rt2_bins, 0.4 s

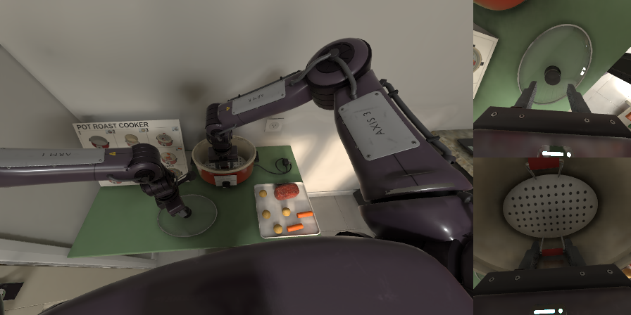R 497 -40 115, 0 -1 -100, -13 -99 1, 46. L 366 152 105, 0 0 -100, -93 -36 0, 56. Base. Head -12 54. Camera 129 -14 696, 57 -12 -81, -21 -98 0

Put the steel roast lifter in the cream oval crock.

0 128 128 129 128 128 128 124 128 128 128 128 128 128 126 128 128 128 128 128
